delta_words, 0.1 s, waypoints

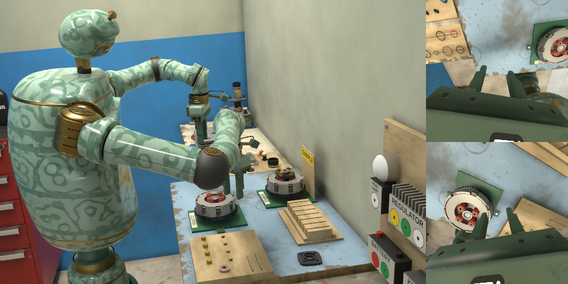R 18 567 1251, 0 100 1, 71 1 -71, 41. L -72 475 1527, 0 100 0, -21 0 -98, 45. Base. Camera 1519, -2 31 95, 100 7 0

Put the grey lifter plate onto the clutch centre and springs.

R right 39 down 9 near 41 cw 4 open 35 L near 1 B499500500
